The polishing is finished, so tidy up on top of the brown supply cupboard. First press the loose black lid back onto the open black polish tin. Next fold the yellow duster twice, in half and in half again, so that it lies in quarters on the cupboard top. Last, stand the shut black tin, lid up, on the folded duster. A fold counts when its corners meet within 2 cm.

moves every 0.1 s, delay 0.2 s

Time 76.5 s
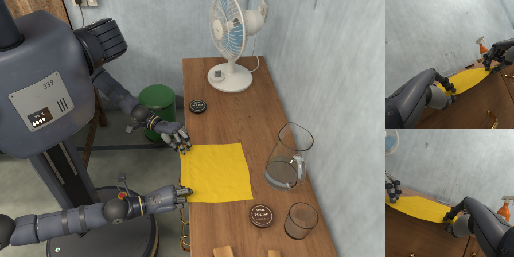C547 R493713374566564540571429497005t515538625i524549625m507566625r490540566l479539560e370688331 L491713419553567448432570521006t515462625i524449626m507433626r490460566l479461560e394655484

R503496501t500508499 L502496499t500494500
R503495500 L502495499t500492499i499503499
R502495499t501506498i499498499m499499499 L501496500
R501497500t502508497i498496498m499497499r500500499l500500499 L501497500t501494498i498504499m500502499
R501499500t502510496i498495498m500496499r500500497l500500497 Lt502491497i498506498m499505499r500500498l500500499
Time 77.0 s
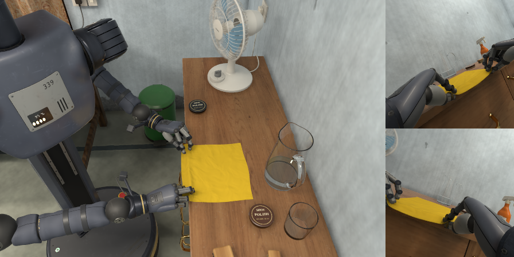C547 R494711375566564540571429497001t513540625i524548625m506565625r490540566l479539560e371688330 L492711419553567448432570521003t514460626i525450626m507432626r490460566l479461560e394655485

Rt503512496i498495498m500496499l501500497 Lt502486495i497508497m499507498r500500497l500500497
Rt503512496m500497499r500500497 Lt502486495r500500497
Rt503512496r500500497l501501498 Li497508497r500500497l501500497
Rt503508498i499497499m500501501l500500498 Lt503492497i498506498m500499500r500500497
Rt503507498m500502501r500500497l500500498 Lt503495498i498505498m500498501r500500497l500500498
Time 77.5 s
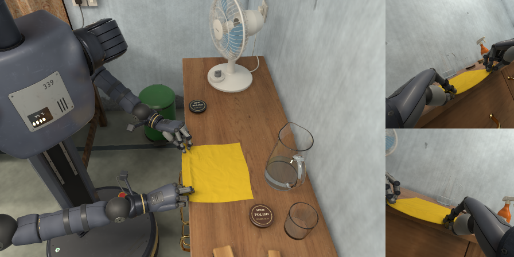C547 R495710375566564540571429497000t512541624i524547625m506561624r490540562l479540557e372688330 L492710419553567448432570521000t513457624i524450626m506439624r490460563l479461557e394654485

Rr500501498l500500498 Ll500500498
Lr500499498l500499498
Rl500501499 Ll500499499
hold
R498496500500500501500 L499497500r500499500
R495489499500500503500 L496490500499502502500
R491482499500500504500 L493481500498503504500
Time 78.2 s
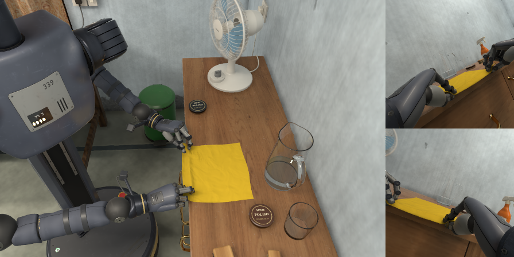C547 R494710375565564540571430497000t512542624i524547625m506563625r490541559l478541554e371688330 L492710419553567448432570521000t512458624i524451625m506437625r490459559l478460554e394654485

R488475500500500505500 L492474500497504505500
R489473500500500506500 L493472500496504505500t503493498e497479512
R493477499501500505500t503507498 L495477500497504505500i499505498e487490496
R496482499501500504500r500501499 L498482500498503504500e480498485
R496484500500500504500m500499500 L498485500498502503500t504492498r500500499e481501483
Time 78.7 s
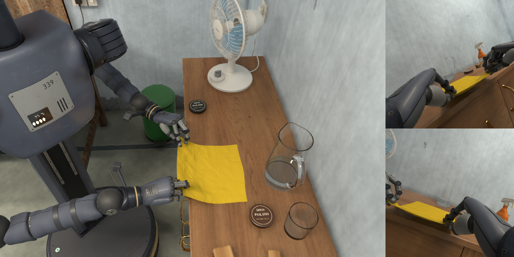C547 R489698374559570540577437497000t512542624i524548625m506563625r490541559l478541554e367688330 L488698419543568441428566523000t512458624i524452625m506437625r490458559l479459554e391645490

R497483500500500504500t503508498 L498485500497502503500l500500499e485501485
R498483500500500504500l500500499e504500503 L498484501497503504500e488500487
R499485500500500503500e504500503 L499487501498502504500t504491497m500501499r499499499e492500491
R499493500t503508497i498495498m500499499r499500499e502500502 L500494500l500499499e496500496
Rl500501499 Le499500499
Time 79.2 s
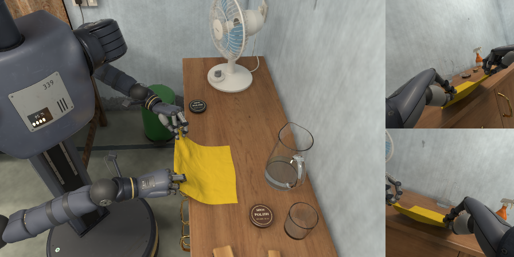C547 R487689374554574540582442497000t513543625i524548625m506562625r490542559l478541553e368689331 L487689419536568437425562523000t512458624i524453625m506438625r490458558l478459553e384645482

R500500500t503508497r500500499 Lr500499499
R500500500r500501499 Lt504491497
Rt503508498r500501499 Lt504490497i498505498
Lr500500499l500500499
R504500500500500502500t503509497i498494498r500500499l500500499 L503500500501501503500e506500507
R510500500500500505500e515498495 L508500499502501506500e515500516
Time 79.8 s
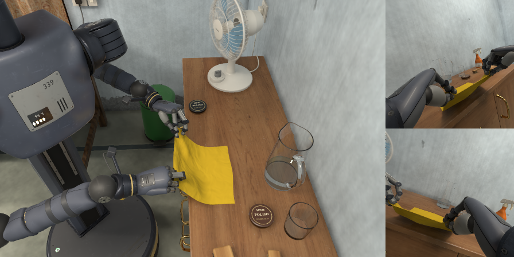C547 R487689374554574540582442497000t512544624i524549625m506561624r490543557l478542552e368689331 L487689419536568436424561523000t512458624i525453625m506438624r490457557l478458552e384645482

R514500500501500506500e520496492 L512501500503500508500t504490497e521499521
R515501499500500506500e520495492 L513501500503500508500m500501500e523498522
R514501499500500506500m500499500e520495493 L512500499502500508500t504490497e524499520
R513500500500500506500t504509497e521494492 L512499499502500508500t504489497e524500517
R516502500500500507500e526490488 L515498498503500508500i497505498e509524491
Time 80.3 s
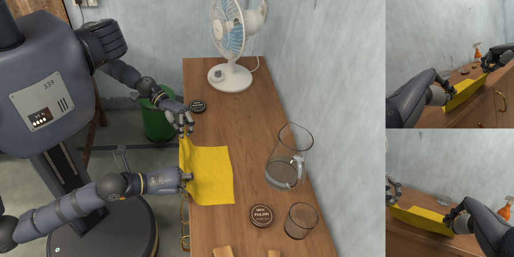C547 R494689374546579541587451496000t512544624i525548625m506561624r490543556l478542551e378687328 L493690418525575439417549526000t512457624i525453625m506439624r490457556l478458551e395645492

R522503499501500509500i497494498e534485484 L519501498504500511500t504489496e497554456
R525505499501500511500t504510497e538481482 L521505500506498513500m500501500e501569434
R526509498501499511500t504510496i497493497e538477482 L521507500508498513500t505489496i498506497e516571421
R527511499501499510500e537475484 L521508499509499514500e533565416
R527513499501500510500e537472486 L521510499510499514500e549552421
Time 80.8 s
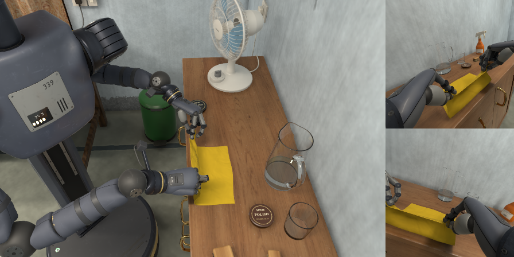C547 R505692374531585542594467497000t512545624i524549625m506560624r490543556l478542551e397678320 L502691418511584447409530529000t510455624i524453625m506440624r490457556l478458551e400672468

R527514499502500510500e537469489 L523511498511499514500e557537435
R524515498502500509500e532471493 L525514497511500514500e558523455
R521515498501500507500e527475498 L526516498511500514500e555513470
R518516499500500506500e524479502 L525517499511500512500e546507482
R517516499500500505500e522481505 L523518499510501509500e536503491
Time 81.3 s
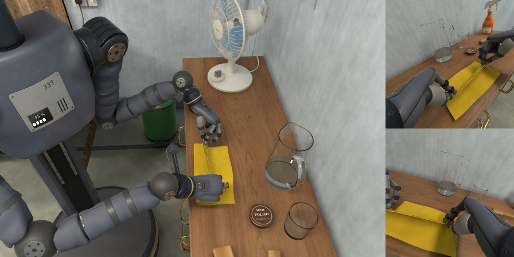C547 R518700374516588544599484496000t512545623i524549625m506560624r490543556l478542551e415663316 L515699418488592463404499529000t510455624i524453624m506440624r490457556l478458551e428690437

R513515499501500504500e517485507 L518518499508501507500e526501497
R509513499501500503500e512489507 L513517499506500506500e517500499
R505508499e507494504 L507510500504500503500e509500499
L502503500
hold
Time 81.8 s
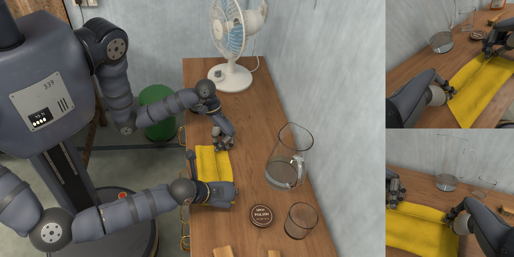C547 R525708374509589545600492496000t512545623i524549625m506560624r490543556l478542551e424655319 L523708418475594475406482529000t510455624i524453624m506440624r490457556l478458551e441691434

hold
R500501498500500498500 L500501498498500494500e489500505
R502500497500500495500t504505499i499496499r500500501l501500501e498500495 L501503496496500489500t505494498i499501499m500499500r500500501l501500501e479499509
R501500499500500494500t504493501i500507501m500503501r500497503l501499504e498499494 L500502498496500487500t505506500i501489502m500497500r500502503l501500503e475498513
R501500500500500494500t503484501i500516501m500505501r500497506l500499505 L500500500496500487500t505515501i500483502m501495501r500503506l500501505e476497515
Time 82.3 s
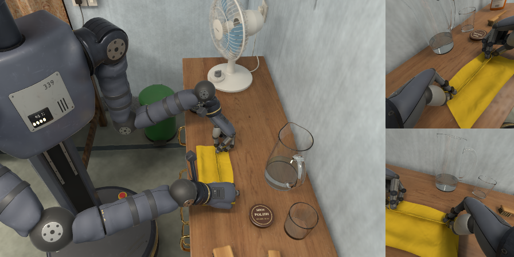C547 R525708373512588545599488496000t512545623i524549625m506560624r490543556l478542551e423655318 L524708417482595473405491529000t510455624i524453624m506439624r490457557l478458551e437691436

R507501499500500494500t503482501i500517500m500505501r500498507l501498507 L506500501497500491500t505518501i502481501m501495501r500502507l501502507
R514500499500500494500t501486500i500513499r500500506 L514500502498500495500t502514501i499484499m500497501
R518500499499500494500t500494500i500505499l501499503 L519500503498500497500t500506500i499493499r500499503l501501503
R518500499499500494500t500499500m500501500 L519500503499500497500t500501500r500500502
R516500498500500494500 L517500503499500497500i500501500
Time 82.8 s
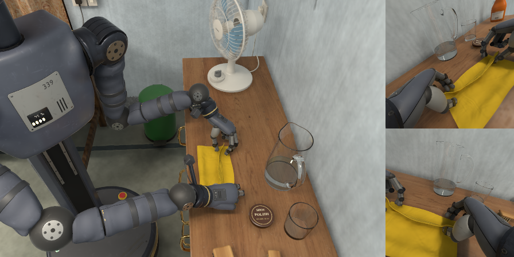C547 R532708372523587544597476496025t515527624i524567625m506566625r490540565l479539559e425655320 L531709417497595468405507530025t515473624i523432626m506434625r490460565l479461559e434690440

R513497499500500494500 L513498502499500497500i500501500
R508488499500500496500 L508490501
R502479498 L503482500500501499500e508499506
R493471490499500502500e497487474 L497475494502508498500e511498512
R484468481497499504500e493482462 L492473486504517497500
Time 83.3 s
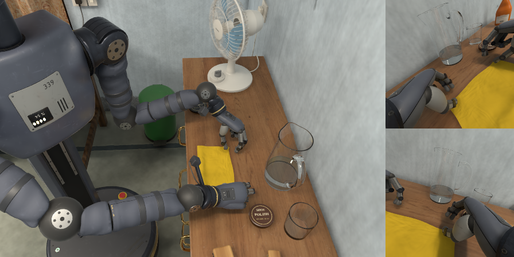C547 R536701371529585545595470496024t515527624i524567625m506567625r490540566l479539559e427652322 L536703418500595468406510532024t515473624i523433626m506434625r490460566l479461559e440690442

R475474471496499506500e486483457 L488480480506525496500
R468482465495499508500 L486490476507530495500
R465485463495498509500 L484496475507532495500
R465485463495498509500 L484497476507532495500
R466485463494498509500 L484497476506532495500
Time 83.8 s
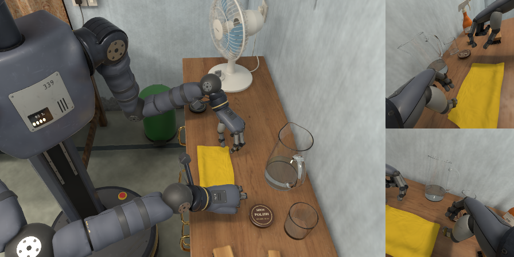C547 R521689354517591537598482500024t515527624i524567625m506567625r490540566l479539559e420642300 L528696407495598482435511575024t515473624i523433626m506434625r490460566l479461559e448688451

R466486463494498509500 L484497475506532495500
R466486463495498509500 L485497476507531495500
R467487465495498508500 L486498478506529495500
R474490472496498507500 L488498482504522496500
R482493481498499505500 L492498488503515498500
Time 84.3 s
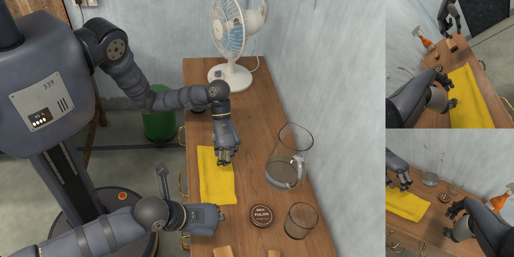C547 R503682334503596527600496504024t515527624i524567625m506567625r490540566l479539559e407630283 L520695394499600496488503599024t515473624i523433626m506434625r490460566l479461559e461684456

R491496491499500503500 L496499495502508499500
hold
hold
hold
hold
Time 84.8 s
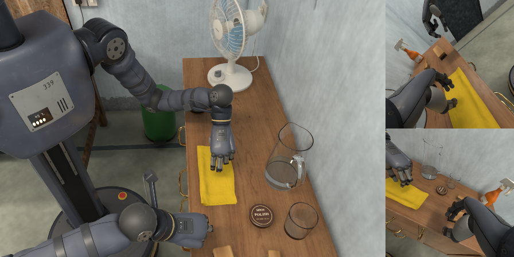C547 R499681330499597526600500504024t515527624i524567625m506567625r490540566l479539559e404627280 L519694393500600499498501600024t515473624i523433626m506434625r490460566l479461559e464683456

L501508499t500506500i500494500m500494500
L502516498499499500500
L503522498499498500500
L503524499
L501521500
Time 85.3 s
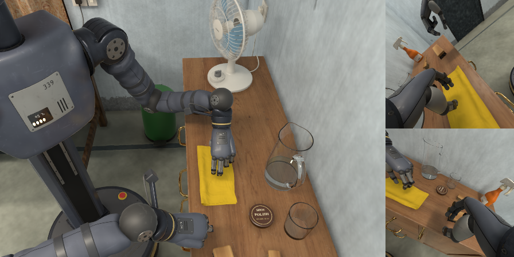C547 R499681330499597526600500504024t515527624i524567625m506567625r490540566l479539559e404627280 L520700392500600498496502600035t515478624i523428626m506428625r490460566l479461559e462684456

L500517500
L500513500
L500511500
L500506500
hold
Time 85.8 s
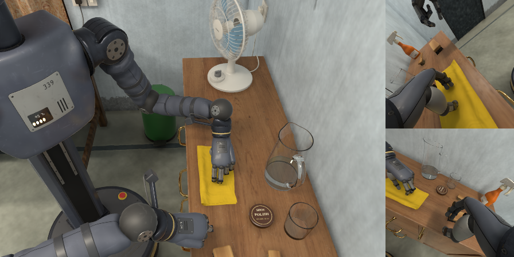C547 R499681330499596526600500504024t515527624i524567625m506567625r490540566l479539559e404627280 L520710392500600498496502600036t515479624i523427626m506428625r490460566l479461559e459685456

hold
Lt500496500i500505500m500504500
Lt500495500i500506500m500505500
Li500506500
Lt500495500i500506500m500505500
Lt500495500i500506500m500505500
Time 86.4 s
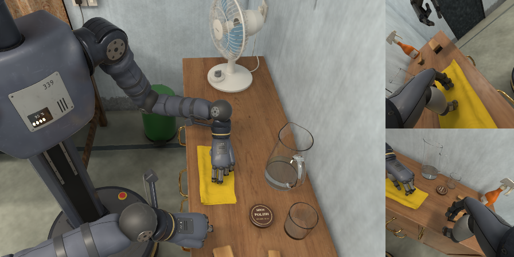C547 R499681330499597526600500504024t515527624i524567625m506567625r490540566l479539559e404628280 L520710392500600498496502600030t515476624i523432626m506432625r490460566l479461559e459685456

Li500506500m500505500
Lt500495500i500507499m500505500
Lt501494500i500508499m500505500
Lt501494500i500507500m500505500
Lt501493500i500505500m500505500
